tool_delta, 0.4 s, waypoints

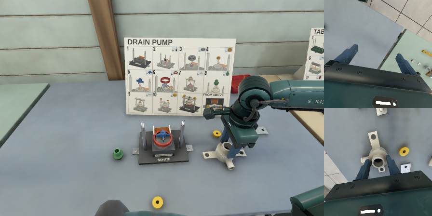R 206 420 288, 0 100 0, -7 0 100, 46. L -436 252 180, 0 100 0, -96 0 -27, 110. Base. Head -16 42. Camera 1266, 0 67 75, 100 0 0

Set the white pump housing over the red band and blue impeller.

R500500500500500500454 L500500500 B500500500
